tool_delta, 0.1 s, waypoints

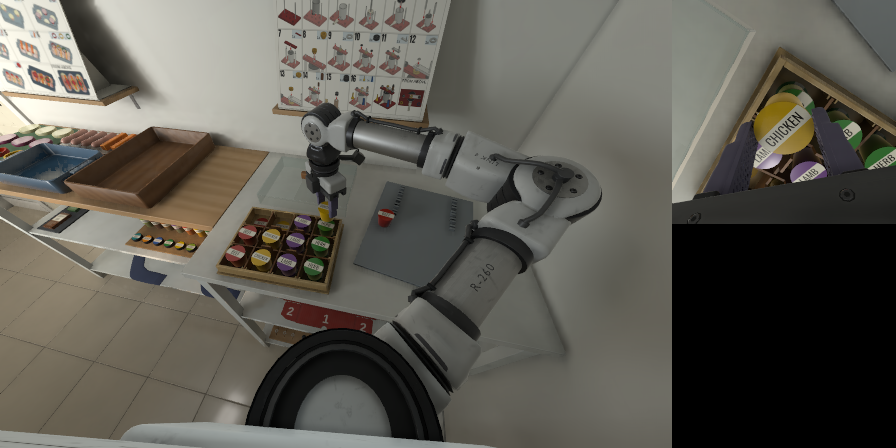R -25 428 433, 1 100 0, 56 0 -83, 48. Base. Camera 534, 0 76 65, 100 0 0

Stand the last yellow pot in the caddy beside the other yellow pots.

R457464501500499499498 B501500500
